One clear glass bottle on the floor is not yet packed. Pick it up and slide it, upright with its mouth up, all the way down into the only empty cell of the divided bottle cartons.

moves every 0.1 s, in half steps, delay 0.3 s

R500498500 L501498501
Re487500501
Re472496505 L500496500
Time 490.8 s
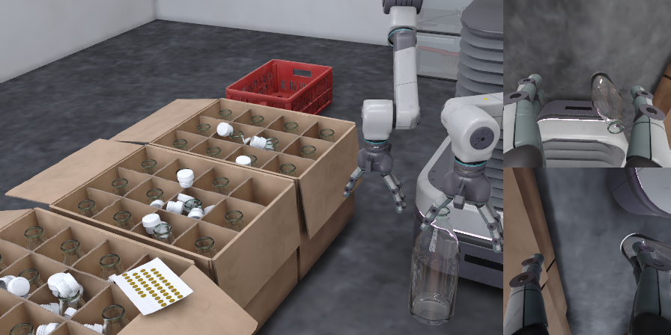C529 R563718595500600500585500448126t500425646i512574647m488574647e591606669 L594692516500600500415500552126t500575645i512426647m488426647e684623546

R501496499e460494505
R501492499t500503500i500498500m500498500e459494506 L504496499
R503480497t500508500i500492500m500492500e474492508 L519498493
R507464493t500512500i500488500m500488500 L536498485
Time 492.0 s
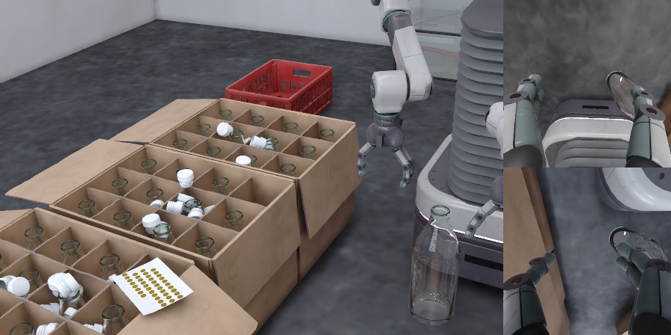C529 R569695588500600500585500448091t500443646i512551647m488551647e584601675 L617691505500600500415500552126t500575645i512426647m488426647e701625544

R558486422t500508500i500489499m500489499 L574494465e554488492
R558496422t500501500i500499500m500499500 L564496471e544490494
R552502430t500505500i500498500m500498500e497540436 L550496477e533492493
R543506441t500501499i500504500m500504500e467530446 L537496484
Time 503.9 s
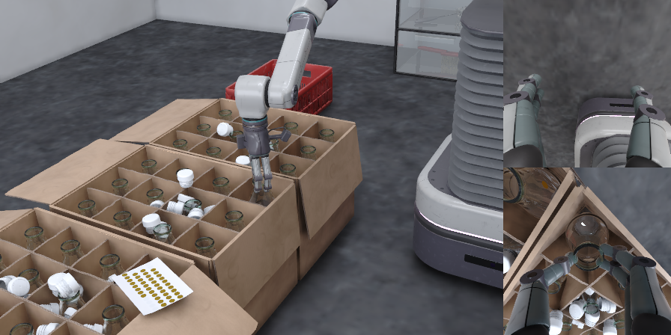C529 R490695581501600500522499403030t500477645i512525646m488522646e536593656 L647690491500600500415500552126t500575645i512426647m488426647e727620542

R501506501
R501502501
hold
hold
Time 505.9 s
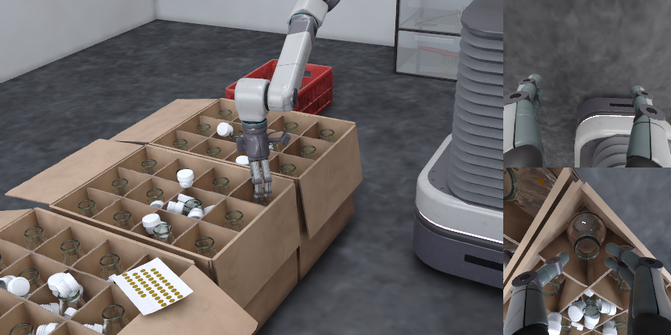C529 R490693581500600499522499403054t500464646i512535647m488534647e536594655 L647690491500600500415500552126t500575645i512426647m488426647e727620542

R501446501
R501462501
R500478500
hold
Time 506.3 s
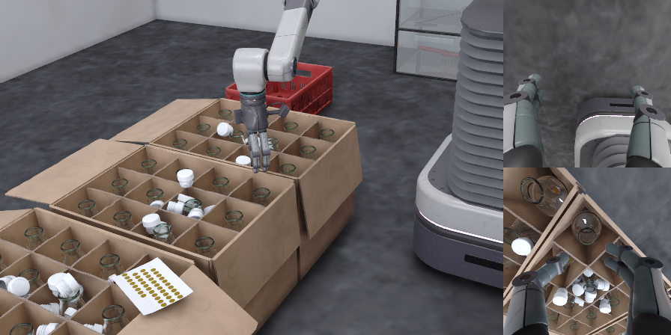C529 R490676581500600499522499403054t500464646i512534647m488534647e533586661 L647690491500600500415500552126t500575645i512426647m488426647e727620542

hold
hold
hold
hold
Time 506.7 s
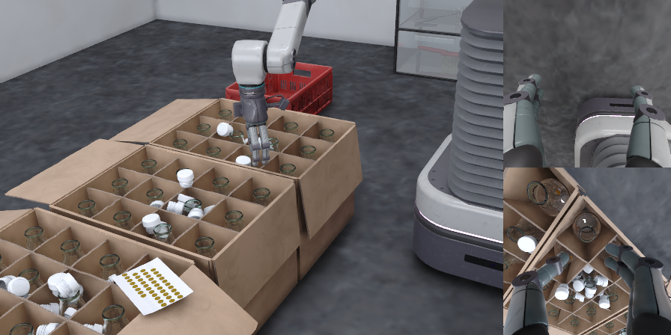C529 R490672581500600499522499403054t500464646i512534647m488534647e533584663 L647690491500600500415500552126t500575645i512426647m488426647e727620542

hold
hold
hold
hold
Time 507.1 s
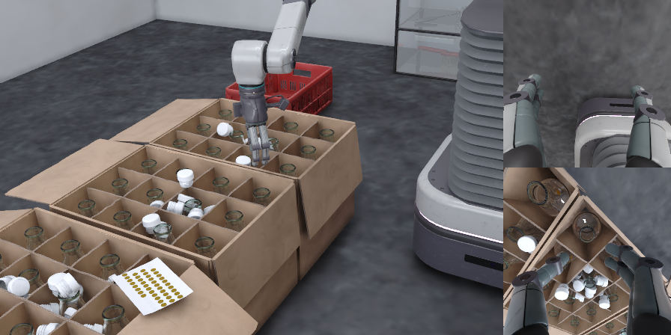C529 R490672581500600499522499403054t500464646i512534647m488534647e533584663 L647690491500600500415500552126t500575645i512426647m488426647e727620542

hold
hold
hold
hold
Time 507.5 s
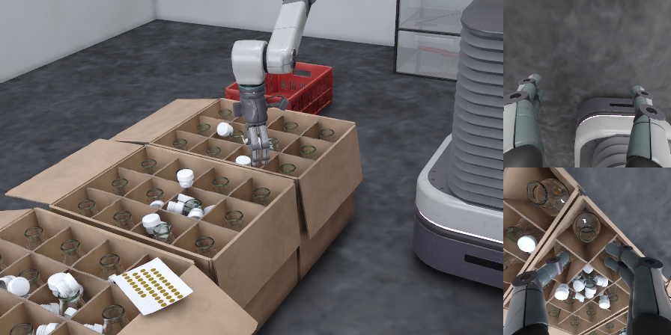C529 R490672581500600499522499403054t500464646i512534647m488534647e533584663 L647690491500600500415500552126t500575645i512426647m488426647e727620542

done
